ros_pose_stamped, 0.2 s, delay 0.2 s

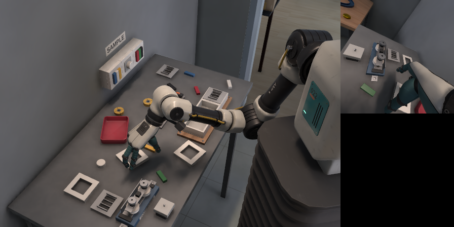R 469 -233 75, 0 0 -100, 90 44 0, 96, tips 15 -12 123, 23 101 126, 6 106 126, -10 40 66, -22 39 60. Base. Camera 529 590 1042, -13 -72 -68, -98 18 0
pose: {position: {x: 0.4694, y: -0.2330, z: 0.0750}, orientation: {x: 0.530, y: 0.848, z: -0.001, w: 0.000}}
gripper: {position: 0.0960}
thumb: {thumb_x: 0.0150, thumb_y: -0.0124, thumb_z: 0.1230}
index: {index_x: 0.0230, index_y: 0.1014, index_z: 0.1257}
middle: {middle_x: 0.0060, middle_y: 0.1063, middle_z: 0.1255}
ring: {ring_x: -0.0099, ring_y: 0.0403, ring_z: 0.0660}
little: {little_x: -0.0217, little_y: 0.0389, little_z: 0.0598}
base: {forward: 0.0000, left: 0.0000, turn_left: 0.000}

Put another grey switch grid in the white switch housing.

pose: {position: {x: 0.4783, y: -0.2267, z: 0.0787}, orientation: {x: 0.517, y: 0.856, z: 0.000, w: -0.001}}
gripper: {position: 0.0955}
thumb: {thumb_x: 0.0147, thumb_y: -0.0125, thumb_z: 0.1229}
index: {index_x: 0.0236, index_y: 0.1064, index_z: 0.1238}
middle: {middle_x: 0.0059, middle_y: 0.1069, middle_z: 0.1257}
ring: {ring_x: -0.0099, ring_y: 0.0403, ring_z: 0.0661}
little: {little_x: -0.0216, little_y: 0.0389, little_z: 0.0599}
base: {forward: -0.0001, left: 0.0000, turn_left: 0.000}
